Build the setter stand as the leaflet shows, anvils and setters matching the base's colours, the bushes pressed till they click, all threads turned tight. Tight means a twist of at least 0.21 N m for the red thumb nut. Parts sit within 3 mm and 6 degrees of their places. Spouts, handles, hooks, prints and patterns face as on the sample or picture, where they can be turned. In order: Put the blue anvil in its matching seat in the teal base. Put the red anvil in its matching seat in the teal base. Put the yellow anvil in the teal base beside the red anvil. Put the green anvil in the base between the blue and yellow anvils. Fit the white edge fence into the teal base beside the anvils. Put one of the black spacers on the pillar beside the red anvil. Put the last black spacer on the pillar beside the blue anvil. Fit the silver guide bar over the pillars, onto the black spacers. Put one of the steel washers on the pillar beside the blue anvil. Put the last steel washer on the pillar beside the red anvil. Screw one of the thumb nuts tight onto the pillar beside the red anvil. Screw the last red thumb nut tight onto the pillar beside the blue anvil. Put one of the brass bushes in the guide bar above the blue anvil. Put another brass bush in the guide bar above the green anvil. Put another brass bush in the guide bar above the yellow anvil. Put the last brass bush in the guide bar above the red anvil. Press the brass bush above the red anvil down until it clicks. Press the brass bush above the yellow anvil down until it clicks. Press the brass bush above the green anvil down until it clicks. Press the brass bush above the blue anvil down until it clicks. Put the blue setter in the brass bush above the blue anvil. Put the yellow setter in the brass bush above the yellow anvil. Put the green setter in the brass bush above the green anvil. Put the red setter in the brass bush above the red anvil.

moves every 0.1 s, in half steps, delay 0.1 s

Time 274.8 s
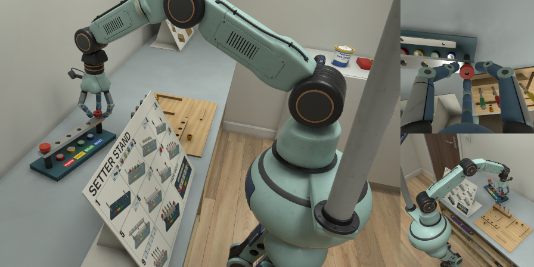C534 R426647490499600501572500570036t500474646i523513646m478513647e497545456

R500500500500400500500
R500500500502398499500
R500500500502398499500
R500500500499400498500
R500500500499400498500
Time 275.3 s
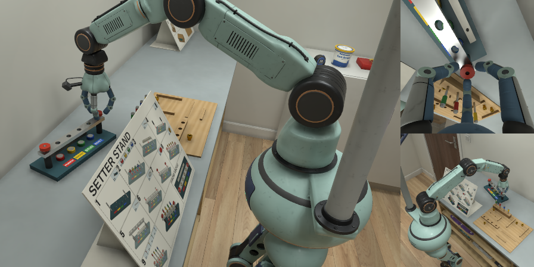C534 R426647490499600501484499599036t500474646i523513646m477513647e497545456

R500500500500400500500
R500500500500400500500
R500500500502398499500
R500500500502398499500
R500500500499398498500
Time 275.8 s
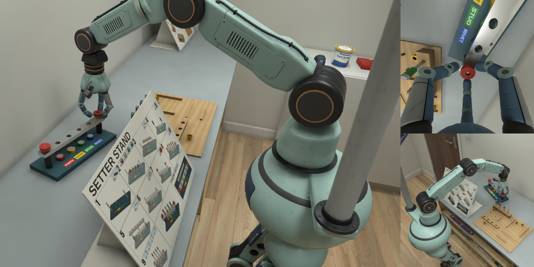C534 R426647490499600501410498543036t500474646i523513646m477513647e497545456

R500500500499398498500
R500500500500400500500
R500500500500398500500
R500500500502398499500
R500500500502398499500
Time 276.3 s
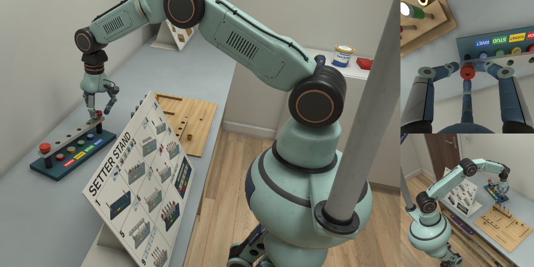C534 R426647490499600501414499450036t500474646i523513646m477513647e497545456

R500500500500400500500
R500500500499398498500
R500500500500398500500
R500500500500398500500
R500500500502398499500
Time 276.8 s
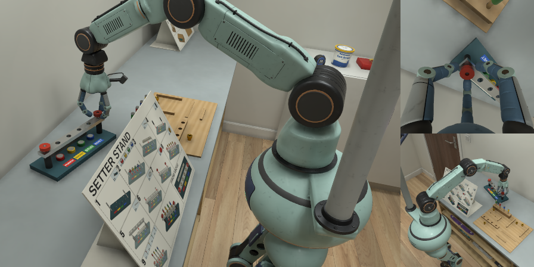C534 R426647490499600501483500402036t500474646i523513646m477513647e497545456

R500500500502398499500
R500500500500402500500
R500500500500414500500
R500500500500434500500
R500500500500462500500
